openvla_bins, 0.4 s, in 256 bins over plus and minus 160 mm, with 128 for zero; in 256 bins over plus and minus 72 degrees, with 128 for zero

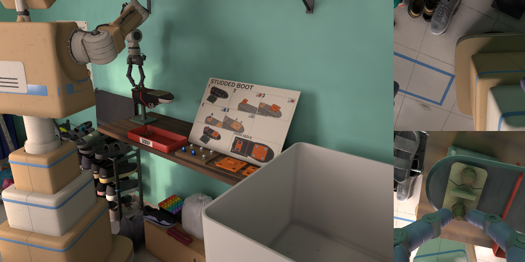R -305 -236 1545, -1 94 35, 88 17 -44, 14, tips 0 -16 146, 0 15 146. L -743 9 1519, 0 94 35, 97 9 -24, 126, tips 0 75 146, 0 -74 147. Base. Camera 1269, 0 -94 -35

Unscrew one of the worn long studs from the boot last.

128 128 128 128 208 158 32 128 128 128 128 128 128 128 128 128 128 128 128 255 128 128 128 128 128 128 128 128 128
